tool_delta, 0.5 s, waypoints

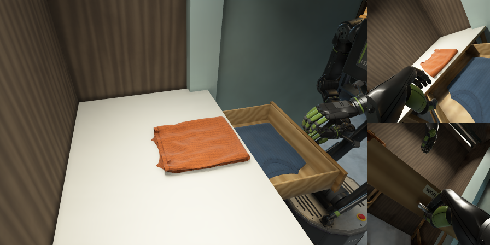R 577 782 875, -77 61 -19, -59 -79 -15, 0, tips 16 42 124, 20 50 124, 5 48 122, -12 51 121, -27 59 109. L 452 531 684, -31 95 4, 95 31 -10, 42, tips 15 -18 124, 21 -75 125, 4 -76 125, -13 -76 122, -28 -78 110. Base. Camera 800, -1 59 81, 100 1 0

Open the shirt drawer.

R500492488500500501500t507531484i500480489m500496498r501496498l501497499 L500500500500500500501t500500500i500500500m500500500r499499500l500500500 B500500500
